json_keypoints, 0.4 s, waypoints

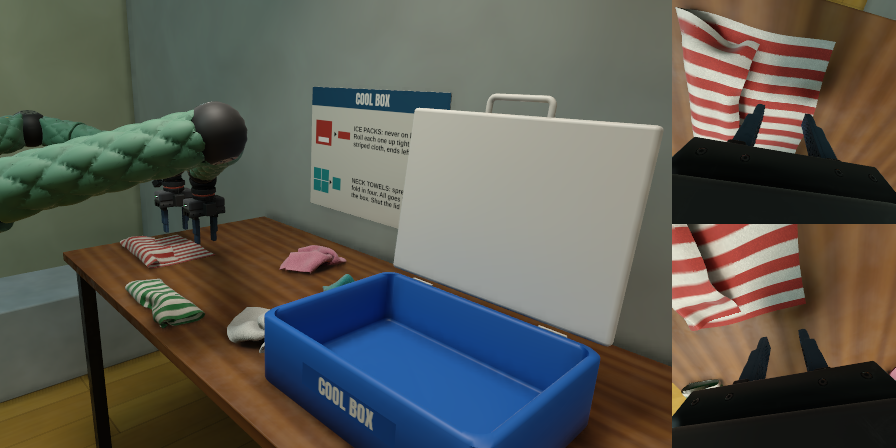R 775 -122 71, 0 0 -100, 99 -16 0, 41. L 795 65 62, 0 0 -100, 99 -16 0, 53. Camera -75 -1317 525, 74 61 -27, 64 -77 3
{"right": {"points": [775.1, -121.3, 191.0, 745.0, -116.7, 70.9, 805.1, -126.4, 71.0]}, "left": {"points": [796.0, 64.8, 181.7, 831.4, 59.3, 61.5, 759.5, 70.7, 61.9]}}

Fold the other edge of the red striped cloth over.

{"right": {"points": [793.8, -64.9, 176.8, 763.6, -60.4, 56.9, 823.6, -70.0, 56.8]}, "left": {"points": [819.4, 115.3, 176.5, 851.3, 110.3, 56.6, 788.3, 120.3, 56.4]}}
